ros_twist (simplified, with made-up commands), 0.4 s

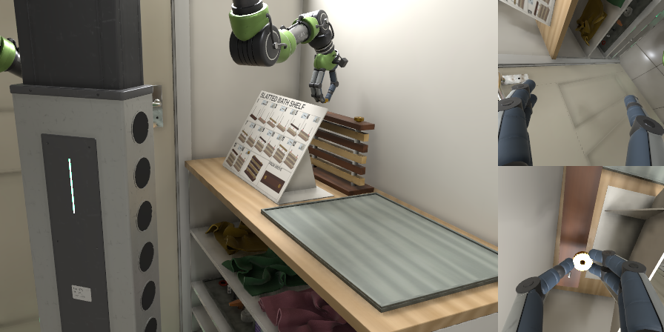R 604 -383 267, -2 0 -100, -84 54 1, 19, tips 0 -18 145, 12 20 147, -12 18 146. L 238 193 118, 75 -13 -64, -63 11 -77, 126, tips 0 75 145, 12 -74 147, -12 -74 147. Base. Camera -929 -583 475, 92 27 -28, 29 -96 2

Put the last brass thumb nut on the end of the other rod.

right_twist: {linear: {x: 0.073, y: 0.047, z: -0.001}, angular: {x: -0.01, y: 0.00, z: 0.17}}
right_gripper: {position: 0.004}
right_thumb: {thumb_x: 0.000, thumb_y: 0.000, thumb_z: 0.000}
right_index: {index_x: 0.000, index_y: 0.000, index_z: 0.000}
right_middle: {middle_x: 0.000, middle_y: 0.000, middle_z: 0.000}
left_twist: {linear: {x: 0.000, y: 0.000, z: 0.000}, angular: {x: 0.00, y: 0.00, z: 0.00}}
left_gripper: {position: 0.126}
left_thumb: {thumb_x: 0.000, thumb_y: 0.000, thumb_z: 0.000}
left_index: {index_x: 0.000, index_y: 0.000, index_z: 0.000}
left_middle: {middle_x: 0.000, middle_y: 0.000, middle_z: 0.000}
cmd_vel: {linear: {x: 0.000, y: 0.000}, angular: {z: 0.000}}
